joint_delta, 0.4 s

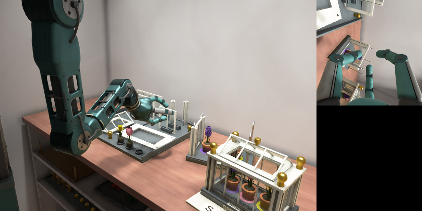R joints -31 -4 118 -10 -80 41, 510 145 187, 96 -5 -28, 26 -27 93, 42, tips 0 -29 153, 25 14 152, -25 15 152. Torso joints 769. Base. Camera -73 -664 573, 52 78 -34, 84 -55 2

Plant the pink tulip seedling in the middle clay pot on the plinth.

R412522495514512895499t500500500i500500501m500500500 B500500500
